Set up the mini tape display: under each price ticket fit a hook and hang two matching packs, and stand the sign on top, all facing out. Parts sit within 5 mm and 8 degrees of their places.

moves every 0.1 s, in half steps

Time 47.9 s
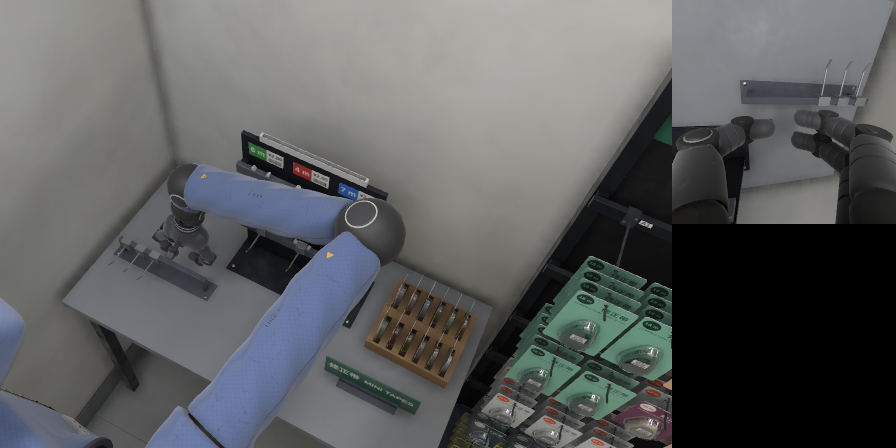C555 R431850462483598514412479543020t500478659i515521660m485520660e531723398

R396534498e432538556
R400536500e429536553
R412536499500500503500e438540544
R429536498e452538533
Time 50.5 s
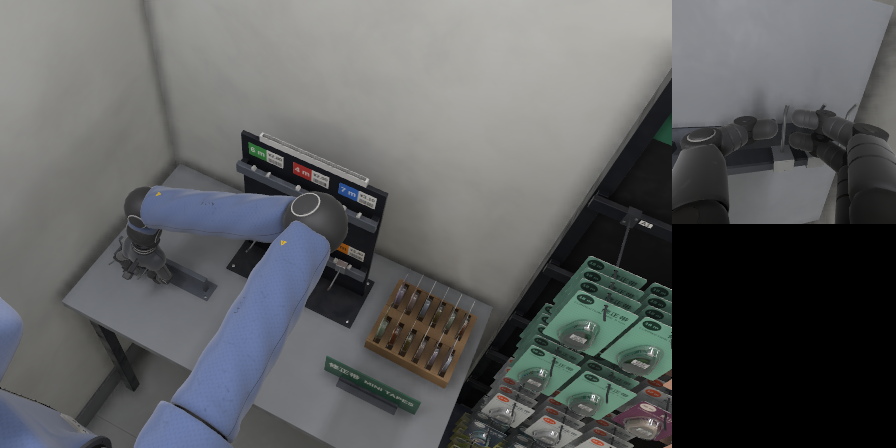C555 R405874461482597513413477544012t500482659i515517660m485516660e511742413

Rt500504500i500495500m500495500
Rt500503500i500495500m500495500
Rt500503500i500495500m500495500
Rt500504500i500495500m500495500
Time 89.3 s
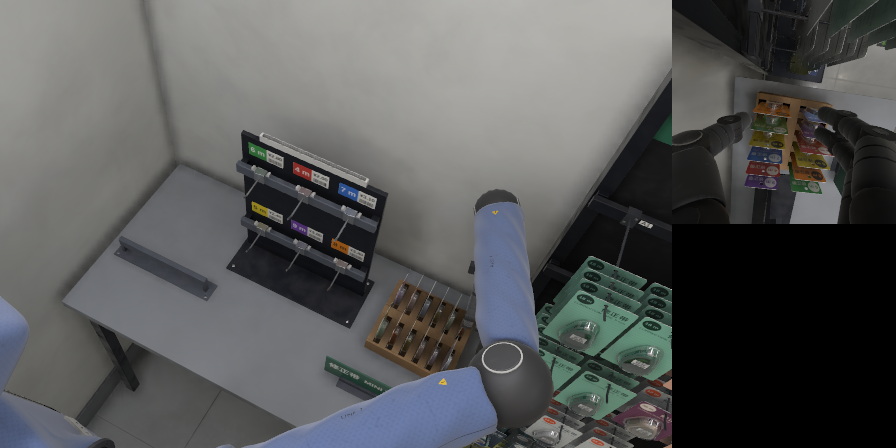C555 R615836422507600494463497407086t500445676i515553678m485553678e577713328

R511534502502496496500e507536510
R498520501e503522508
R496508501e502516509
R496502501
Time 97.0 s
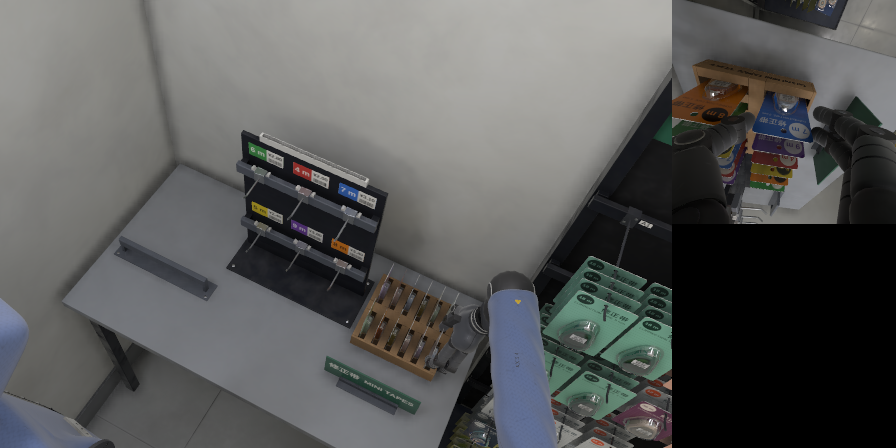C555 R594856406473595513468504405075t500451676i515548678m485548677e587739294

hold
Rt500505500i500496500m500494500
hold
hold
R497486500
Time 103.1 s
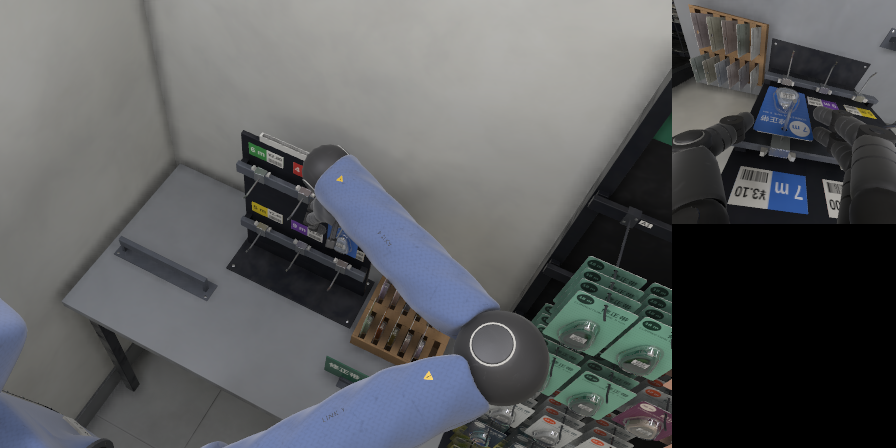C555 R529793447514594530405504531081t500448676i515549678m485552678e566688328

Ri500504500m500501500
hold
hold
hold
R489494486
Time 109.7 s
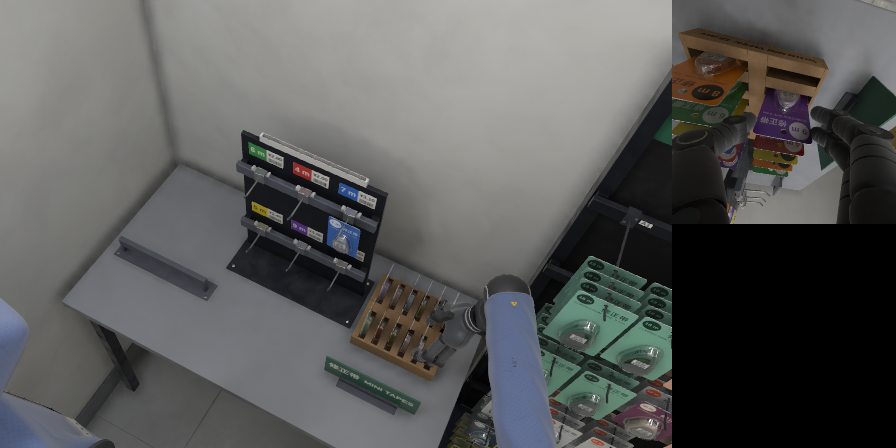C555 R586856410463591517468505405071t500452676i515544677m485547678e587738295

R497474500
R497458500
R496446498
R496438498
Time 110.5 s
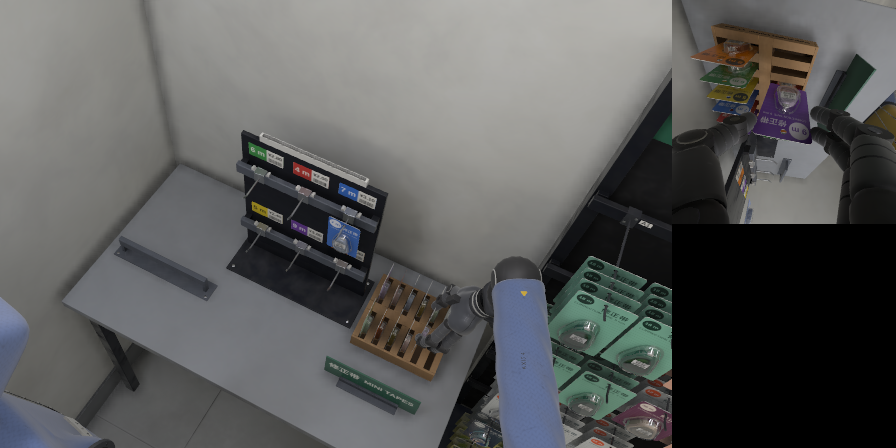C555 R584833410465591520462506408071t500452676i515544677m485547677e587731287

R448428494500532500500e499500448
R437444499501534502500e498506454
R428456507500534503500e500508463
R418470511500536503500e499508476
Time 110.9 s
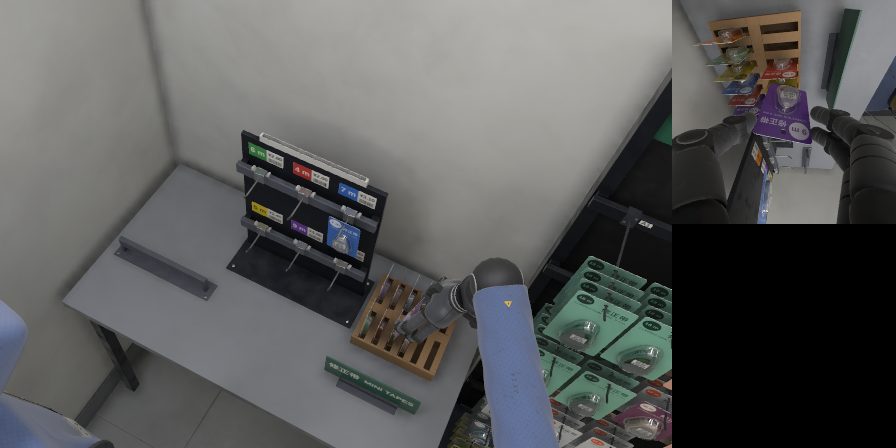C555 R573821410470591528442506419071t500452676i515544677m485547677e586732277

R414482514501536502500e498502487
R409490518501536502500
R401498521501536502500
R401508524500534500500
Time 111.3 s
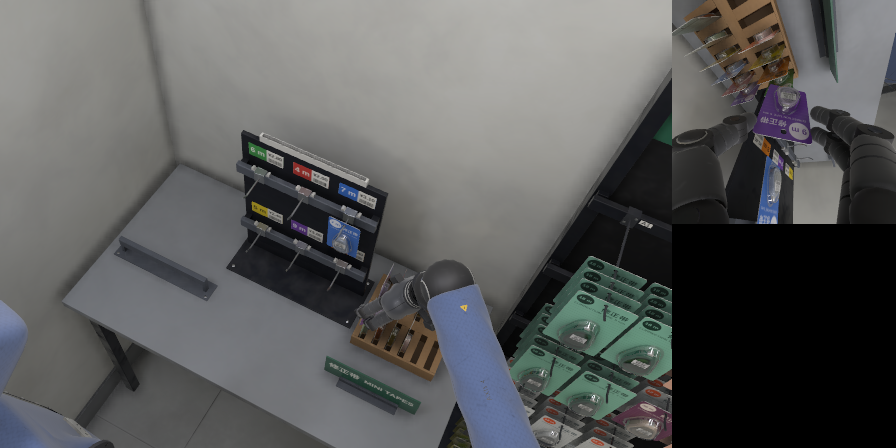C555 R552818414480591536419506441071t500452676i515544677m485547677e586731277

R400516527501534502500e502496543
R400522530501536502500e501492559
R401526531501536502500e499492576
R402530533501534502500e495492591
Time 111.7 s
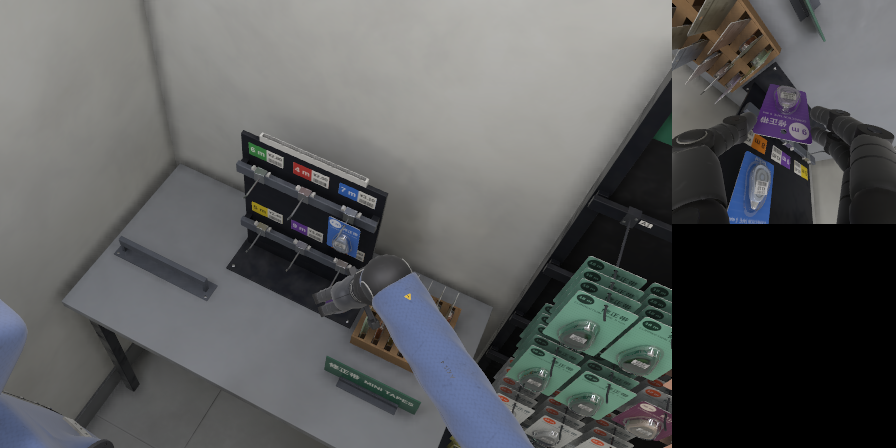C555 R531823421490591541407506465071t500452676i515544677m485547677e586729291

R404532532500536500500e492492606
R408536531500536500500e486492615
R417536532500536500500e478496624
R424534532502536499500e470496627
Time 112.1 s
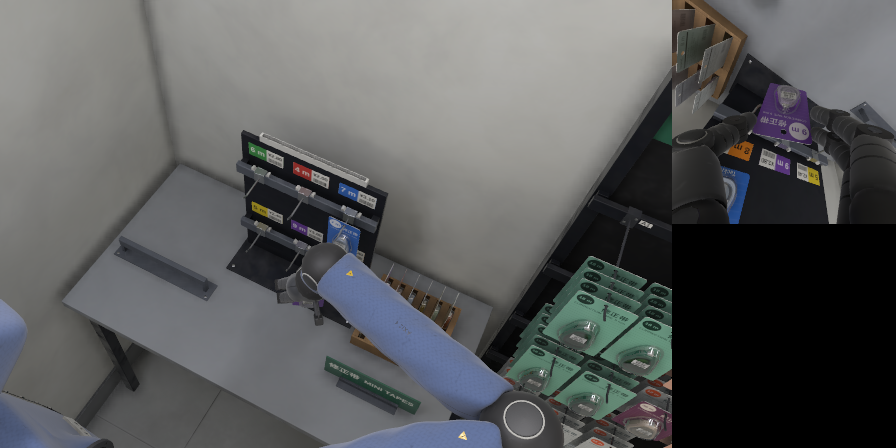C555 R511832429502591542401506492071t500452676i515544677m485547677e582726319

R428536531502536499500e463494627
R440532530501536502500e455498621
R452530526500536500500e456498608
R465526524500532500500e457500592
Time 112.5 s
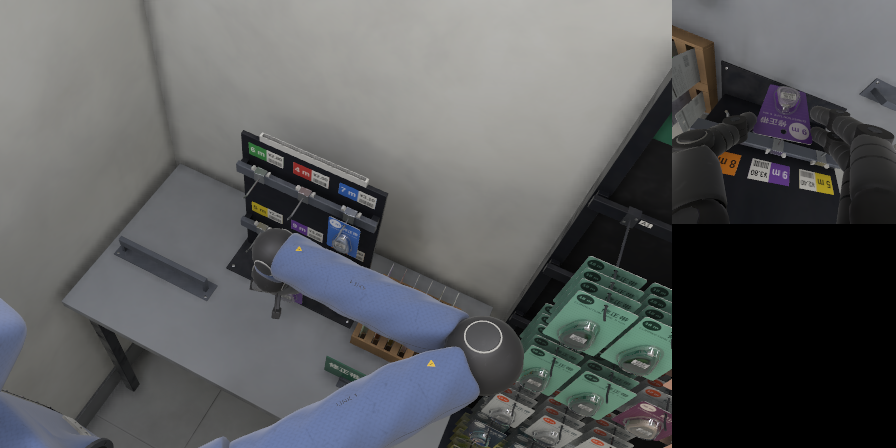C555 R498840436513591540402505519071t500452676i515544677m485547677e572724347

R476520525502526499500
R489516526502516499500
R500514523500506500500
R502510516500502500500
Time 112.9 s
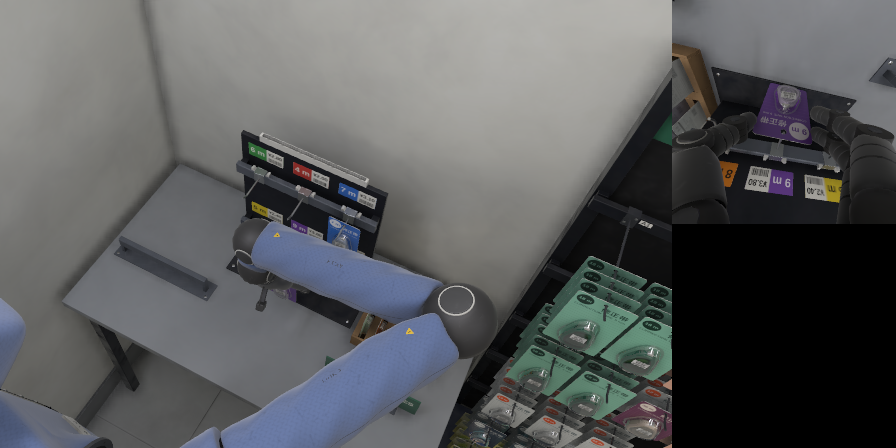C555 R496844442518591538405505532071t500452676i515544677m485547677e566726358

R502504509
hold
hold
hold
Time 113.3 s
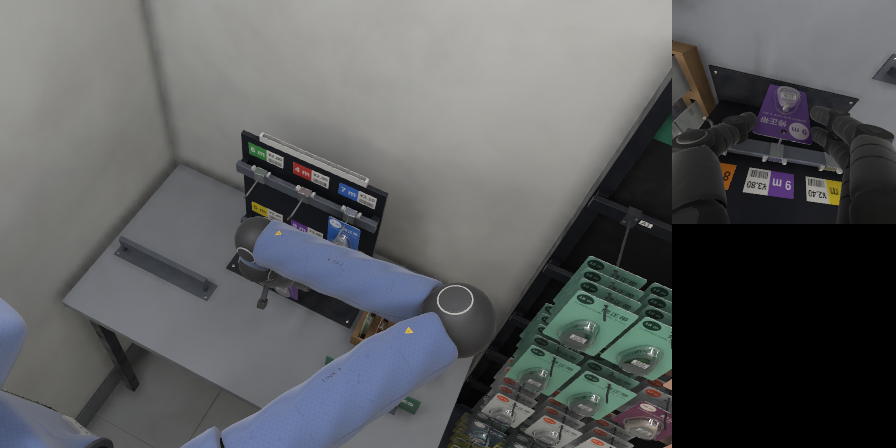C555 R496845443518590539405505532071t500452676i515544677m485547677e566726359

R500504510497500500500
R502510523
R505512526497498500500
R507510522497498500500
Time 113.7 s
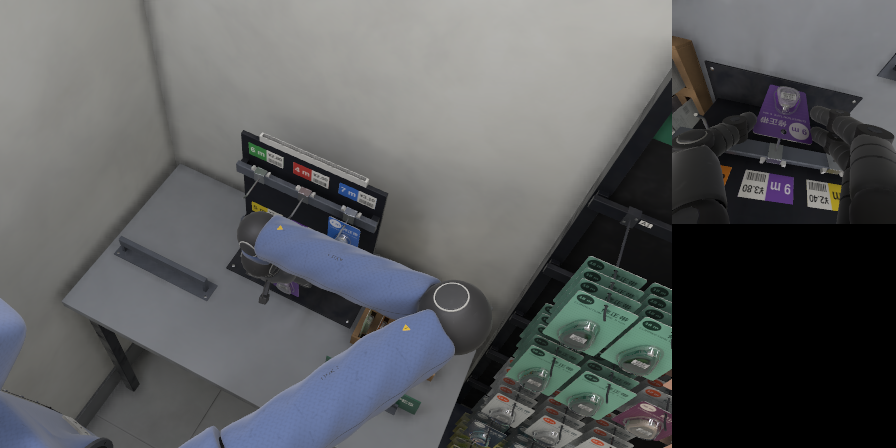C555 R497848447518591537405506532071t500452676i515544677m485547677e565728361

R507508520
R507506520
R508504521e502506499
R509502526e498504504
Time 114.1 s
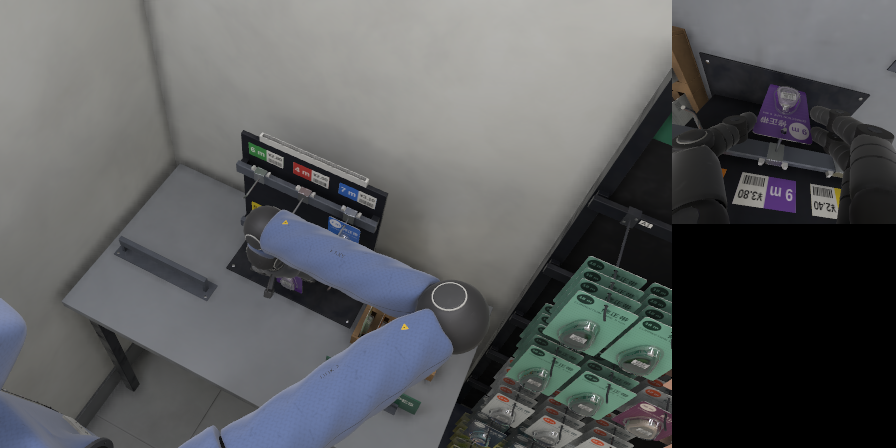C555 R500850452518592536405506531071t500452676i515544677m485547677e565729362

R512498529502500499500e500508503
R514498529e503506498
R513498528503500500500
R511494524m500497500
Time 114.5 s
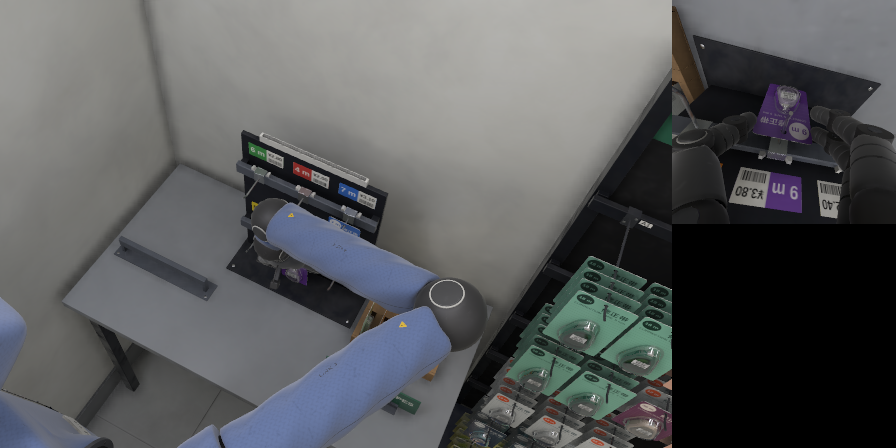C555 R503850458518591537405506532071t500452676i515544677m485547677e564730363

R504496512502500499500t500501500m500499500
Rt500499501i500501501m500501501
Rt500498500i500503500m500502500
Rt500496500i500504500m500503500
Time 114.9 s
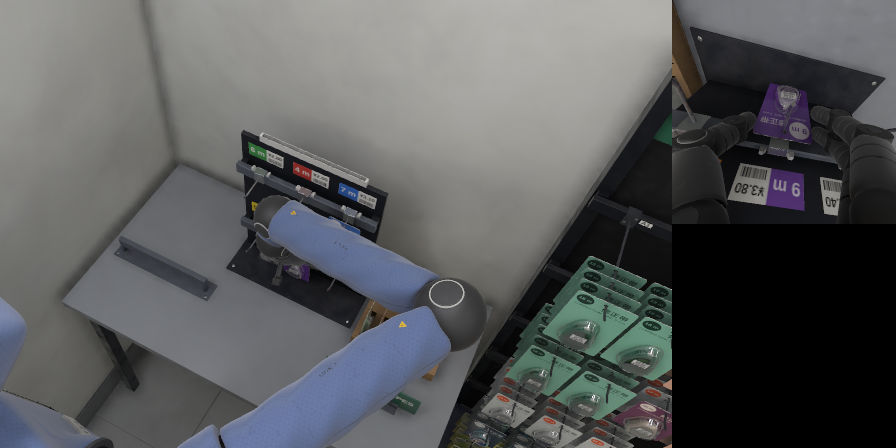C555 R504850460518591537405506532073t500451677i515545678m485549678e564730363

Rt500495500i500505500m500504500
Ri500505500m500504500
Rt500497500i500505500
hold
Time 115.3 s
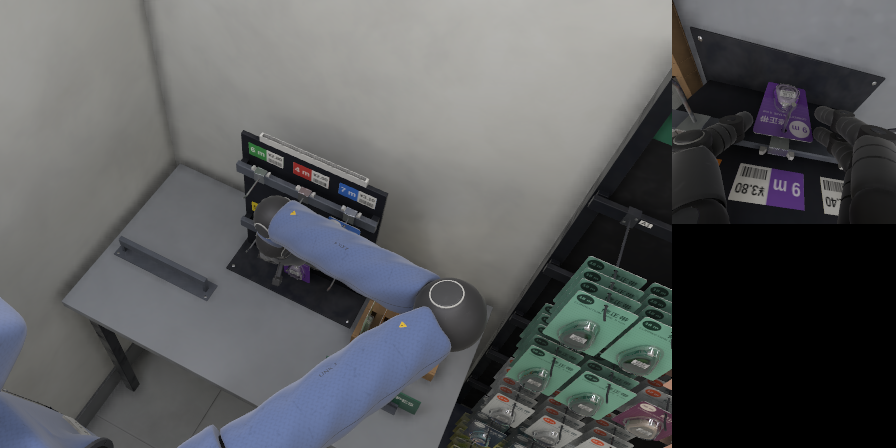C555 R504850460518591537405506532083t500446677i515551678m485553678e564730363

hold
hold
hold
hold
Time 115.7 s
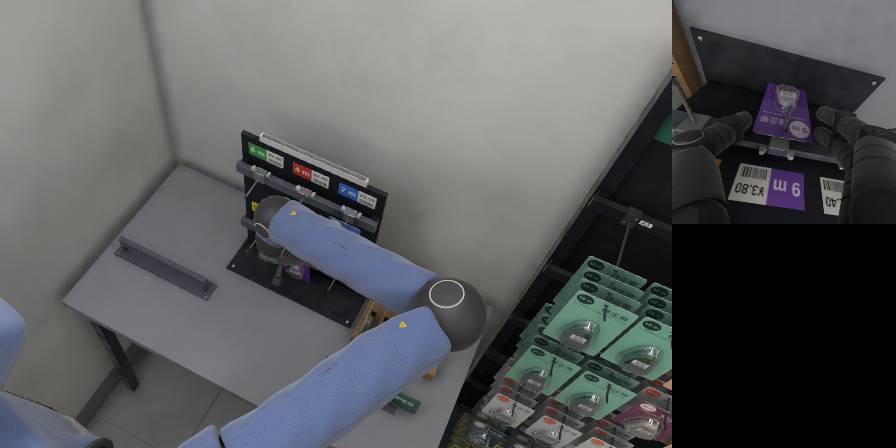C555 R504850460518591537405506532085t500446677i515552678m485553678e564730363

R491494484
R482490469t500499500i500502500m500501500
R475486449500498500500
R475480436500494500500e514488472
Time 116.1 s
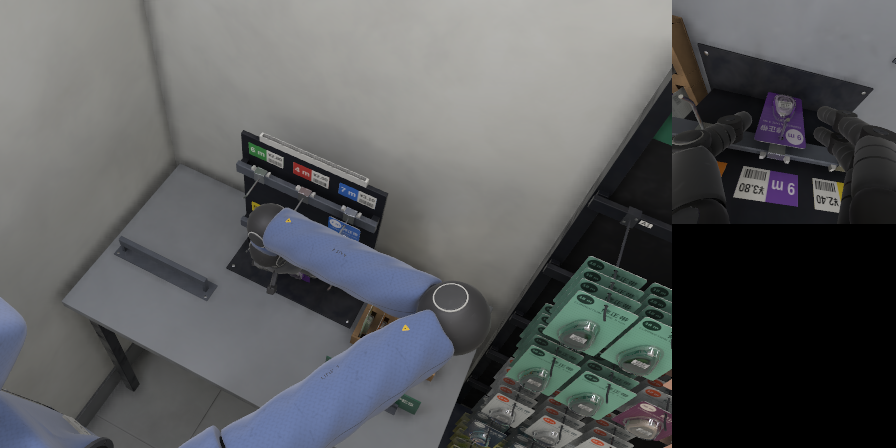C555 R500848451518591538405506530086t500445677i515554678m485554678e565729361

R501472442500484500500
R531464454501472502500
R548462461502464503500
R555462464504462502500
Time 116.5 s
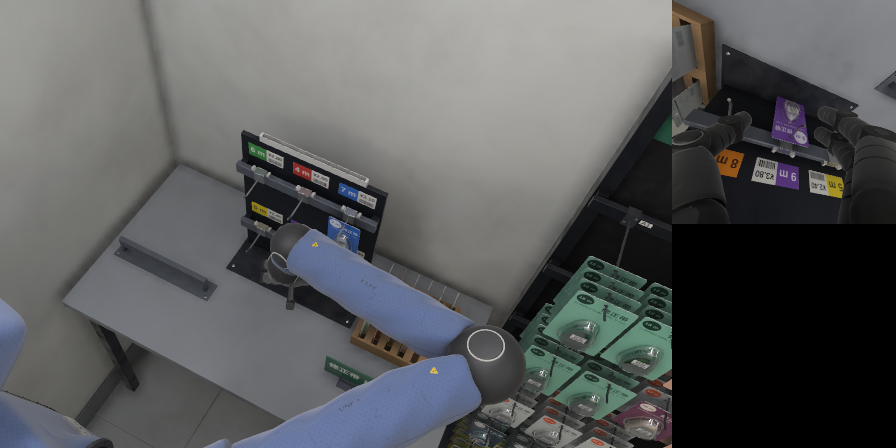C555 R507841442509590543401505509086t500445677i515554678m485554678e575728341

R559466466504462502500e549512361
R563472468504462502500
R569476469504462502500
R572480469504462502500
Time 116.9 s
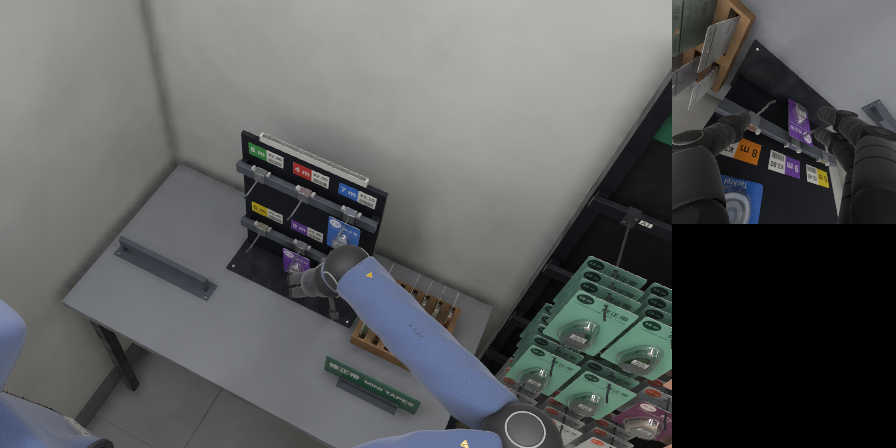C555 R522835435495589546402504480086t500445677i515554678m485554678e584731312

R576484471504462502500e517520385
R579486471503462500500
R579490471503464500500
R579494471504464502500
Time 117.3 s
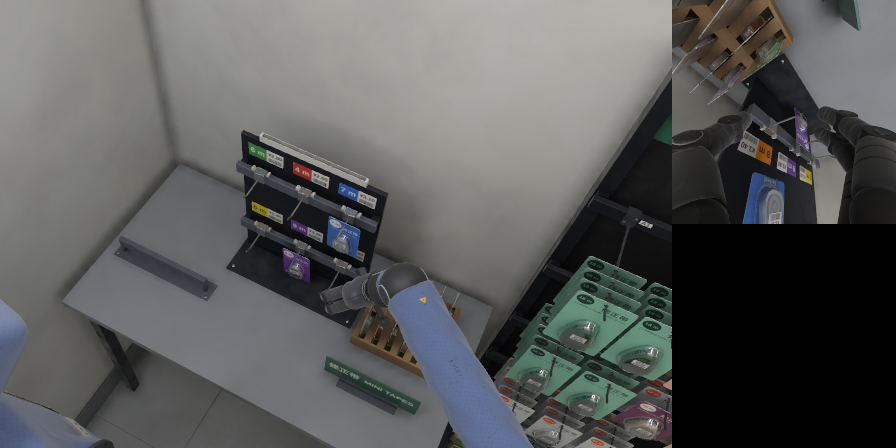C555 R540833428481588544412504454086t500445677i515554678m485554678e587735290

R578496474504462502500
R578498474503462500500e499504466
R575500474503464500500e499498476
R572502476503464500500
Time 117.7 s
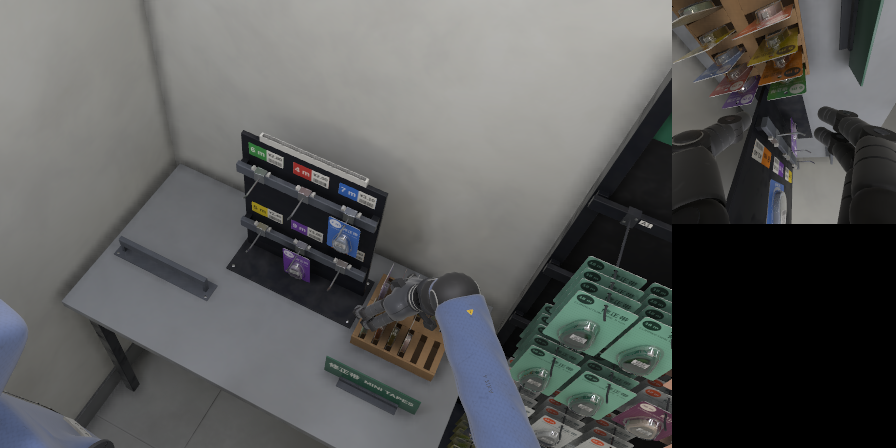C555 R557834422468586539428505431087t500445677i515554678m485554678e587737281

R569504479503462500500
R566506478503462500500
R562508479503464500500
R554508479503464500500
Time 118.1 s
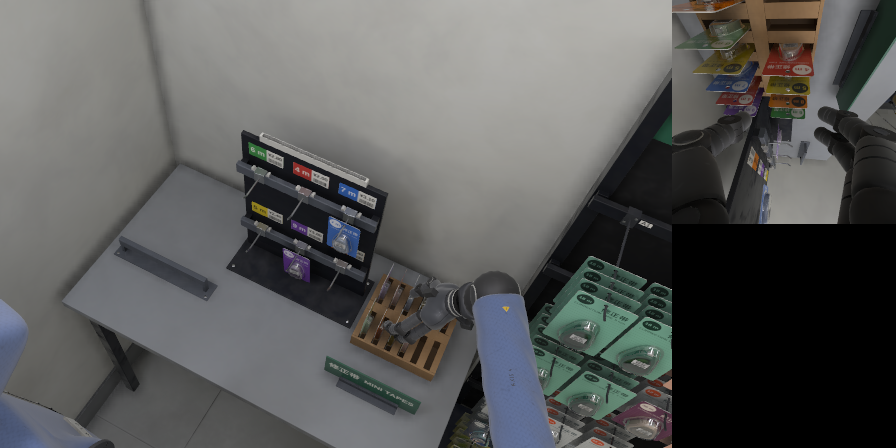C555 R570836418458585532448506415087t500445677i515554678m485554678e587736283

R544510482502466499500e499484543
R535512487502472499500e497484547
R518520491502484499500
R505526496500494500500
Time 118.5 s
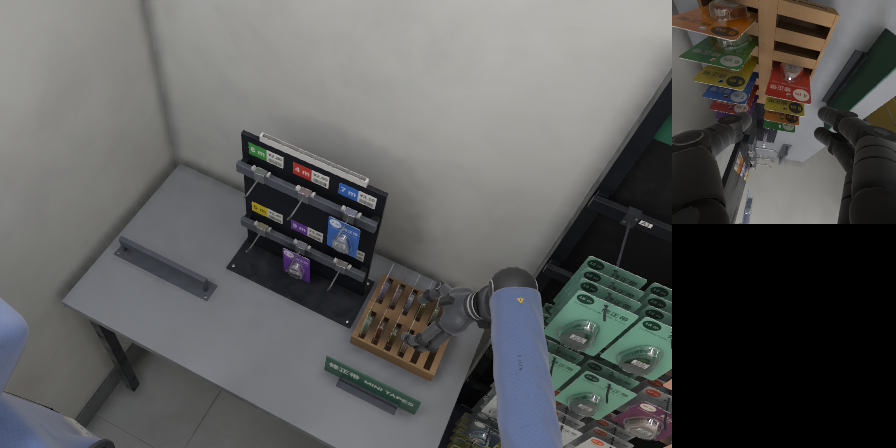C555 R578840414451584524467507406087t500445677i515554678m485554678e587734290

R500520497499498498500
R497510500
R497502500
hold
R497498500
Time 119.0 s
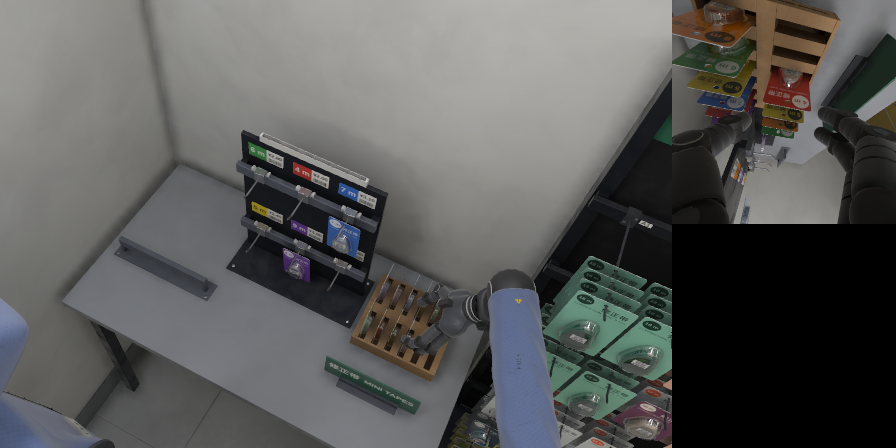C555 R578843414452584523467507406087t500445677i515554678m485554678e587735292

hold
hold
hold
R499508498
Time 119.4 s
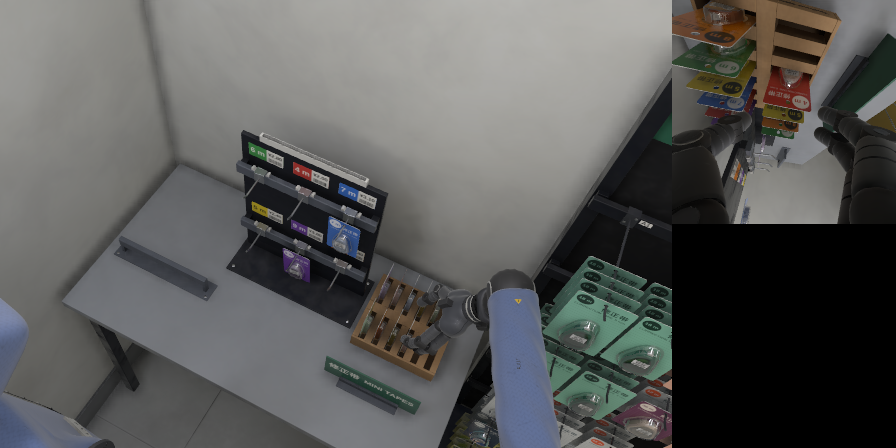C555 R578843414452584523467507406087t500445677i515554678m485554678e587735292

R499524498
R499538498
R497544500
R494538499
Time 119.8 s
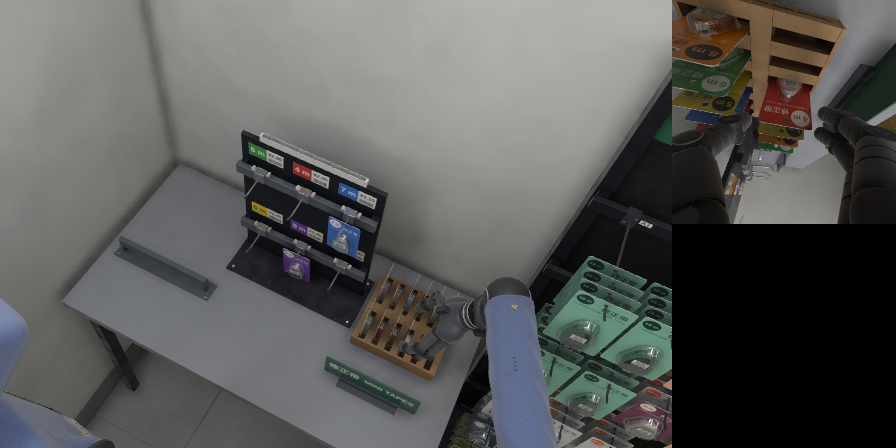C555 R578853414452584523467507406087t500445677i515554678m485554678e587738293

R494528499
R497516500
R497508500
hold
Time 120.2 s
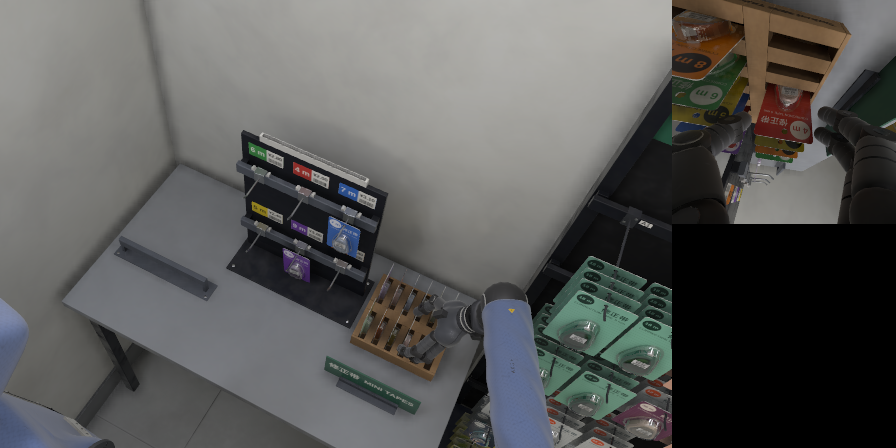C555 R578856414452584523467507406087t500445677i515554678m485554678e587740294

R496500498
hold
hold
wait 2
R499496498500498500500t500504500i500495500m500495500
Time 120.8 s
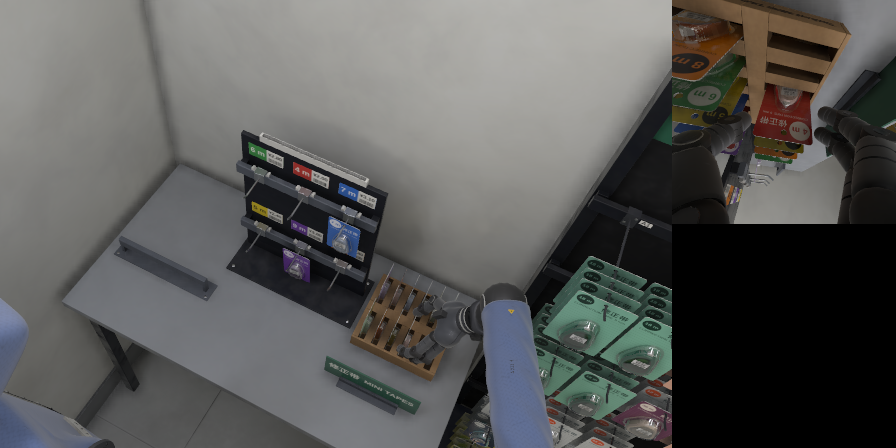C555 R578857414452584523467507406086t500445677i515554678m485554678e587741294

Rt500505500
Rt500505500i500495500m500495500
Rt500505499i500495499m500495499
Rt500501500i500499500m500499500
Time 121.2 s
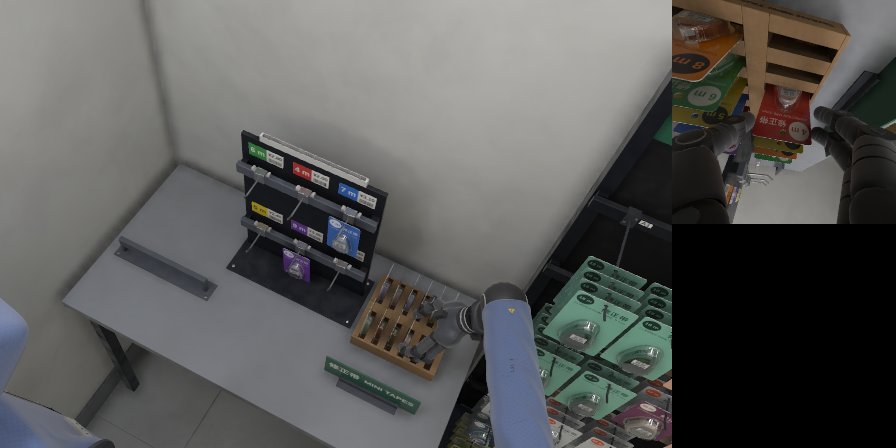C555 R578857414451584523468507406075t500451676i515548677m485548677e587741295

Rt500503500i500497500m500497500
hold
Rt500505500i500497500m500496500
Ri500497500m500495500
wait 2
R497486500e501494502
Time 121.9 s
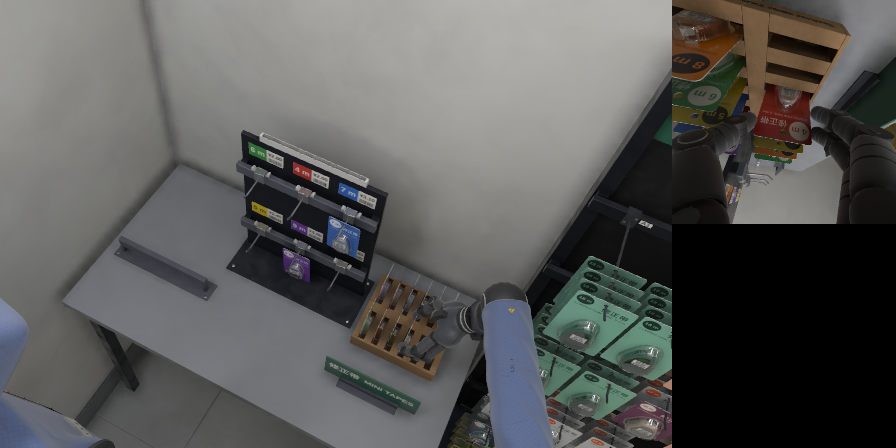C555 R578857414451584523468507406071t500453677i515544678m485548678e587741295

R497472500e500488500
R497458500e500486497
R498446497e499484496
R499440498e500478493
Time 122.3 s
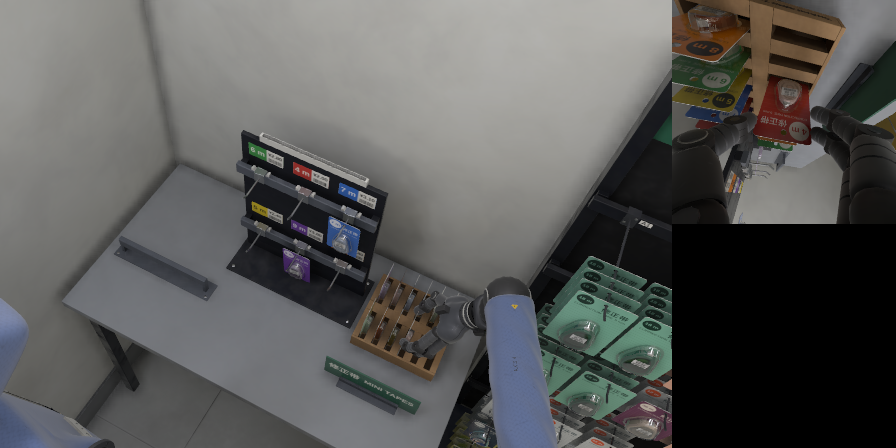C555 R578849414452584523468507406071t500453677i515544678m485547678e587737293

R496434501500502500500
R482428503500508500500
R466422505500516500500
R450424507501526502500
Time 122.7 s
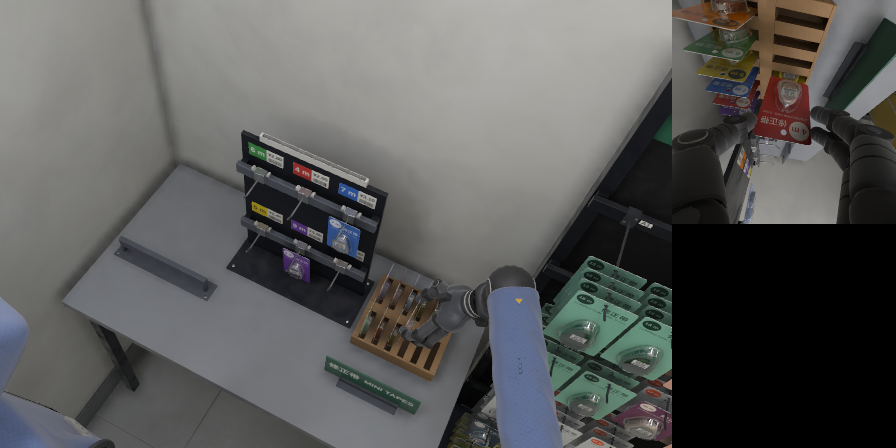C555 R575834415454584527462508408071t500453677i515544678m485547678e587733286

R437430509501534502500
R433438510501536502500
R430442510501534502500e495500464
R429448508501534502500e497498465
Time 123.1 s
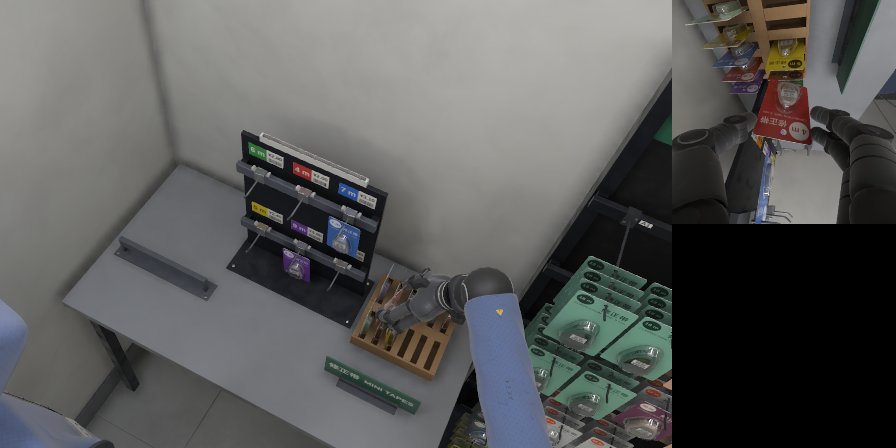C555 R563821417461584537441508420071t500453677i515544678m485547678e586734275

R427452509501536502500e496498475
R426458508501536502500
R426462508501534502500
R426464508501536502500
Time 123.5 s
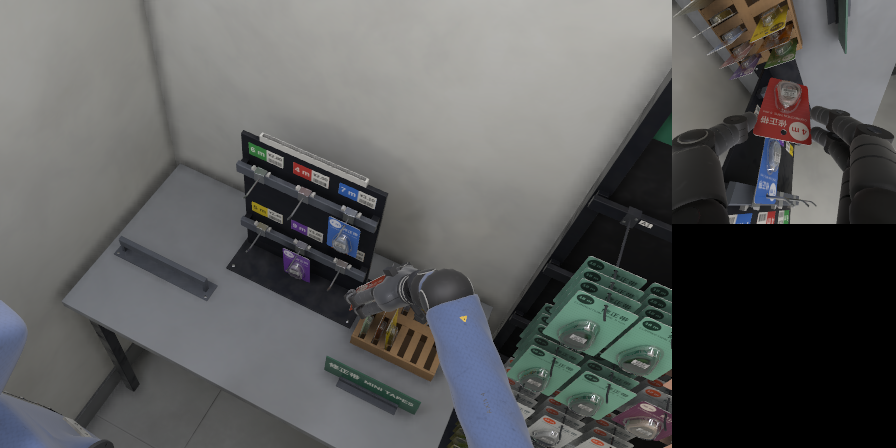C555 R546811420474584548419508441071t500453677i515544678m485547678e586733271

R424466509500536500500
R426470511498534501500
R425470513501534502500e498472541
R426472515501536502500e495458556
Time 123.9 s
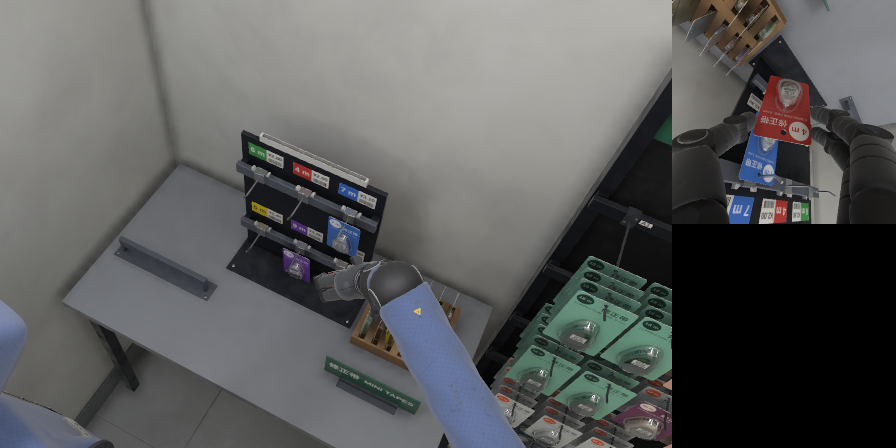C555 R530804423488584554406508466071t500453677i515544678m485547678e586728279

R426472515500536500500
R428472517500534500500
R427472519500536500500
R431472524500536500500
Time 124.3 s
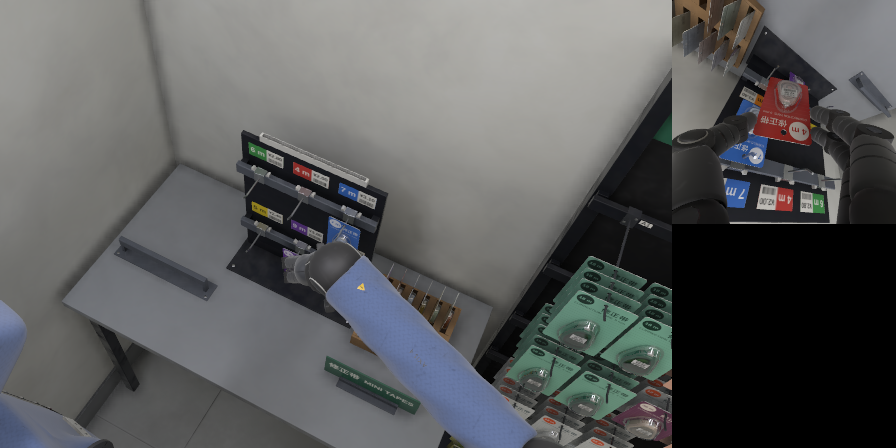C555 R515799427502583555401508492071t500453677i515544678m485547678e583715299

R433470527500536500500
R436468528500534500500
R439466528500534500500
R446468531500530500500e430420604
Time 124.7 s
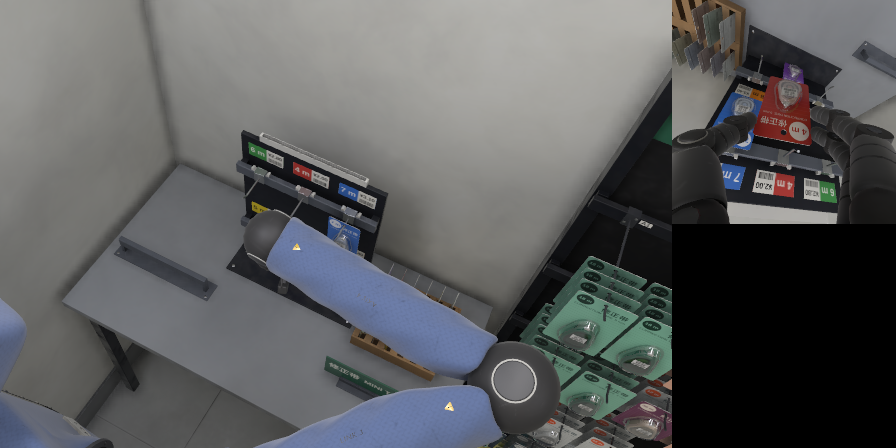C555 R502792433516583553402507519071t500453677i515544678m485547678e572699326

R452472533499528498500e417396587
R470482533499520498500e427408557
R490496530500510500500e454444525
R504504522e480478507
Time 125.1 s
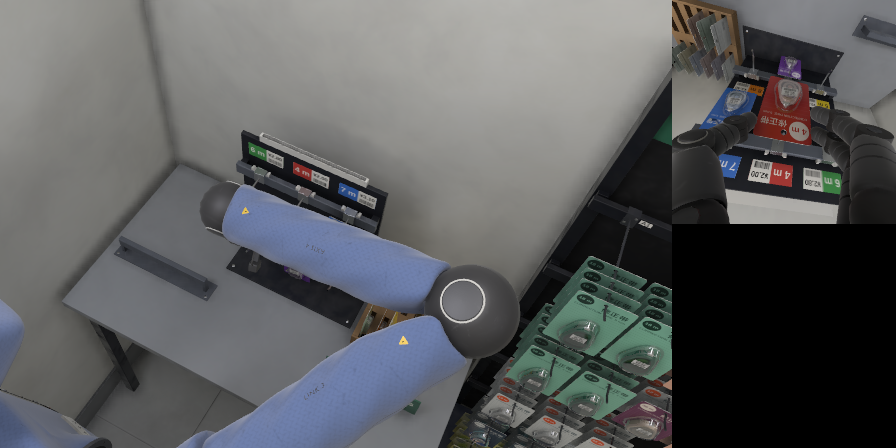C555 R495789441524583550406508533071t500453677i515544678m485547678e557680340

R505502514
R499500506
hold
hold
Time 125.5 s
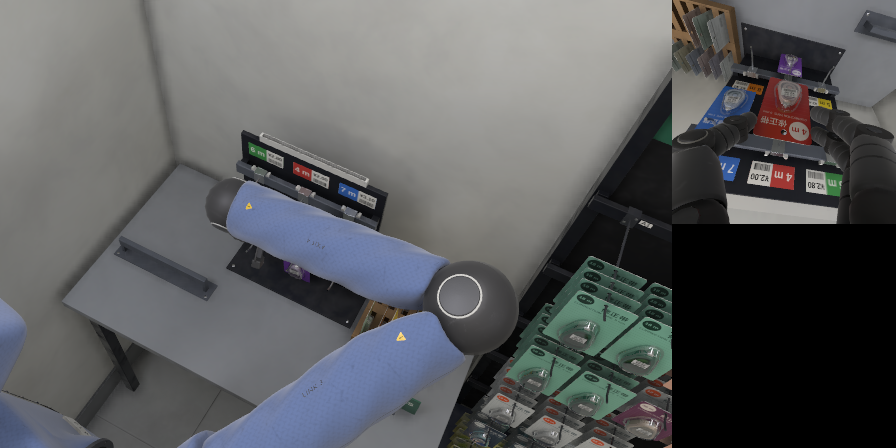C555 R496790443524583550406507533071t500453677i515544678m485547678e556679341

R496496501
hold
hold
R500502510
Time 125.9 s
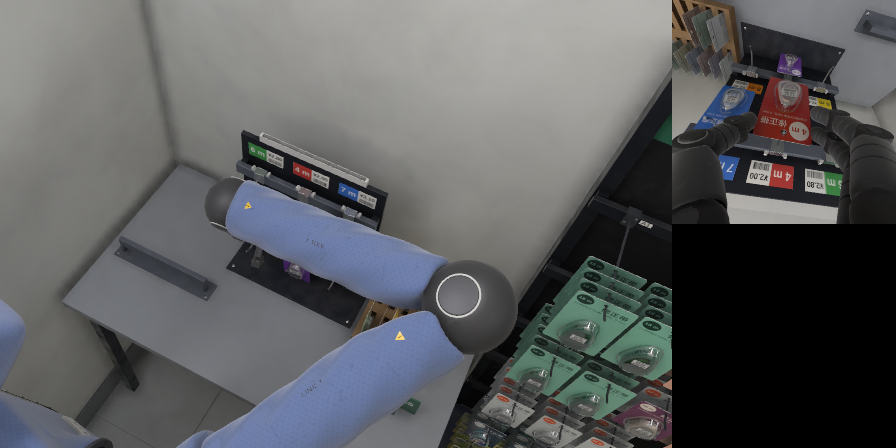C555 R496790443524583550406507533071t500453677i515544678m485547678e556679341

R500506520499498498500
R502508523
R504506522
R507506520
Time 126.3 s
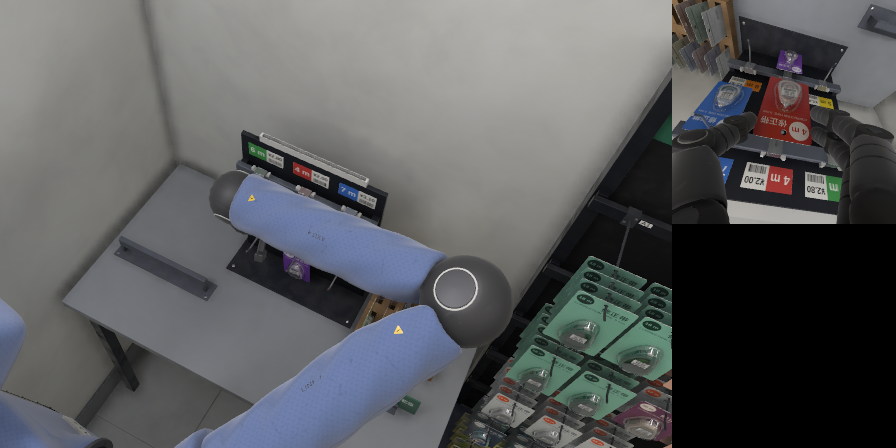C555 R497792448524584549406508532071t500453677i515544678m485547678e556681344

R508506517
R509506518
R511502524e507512502
R512498529e504508502
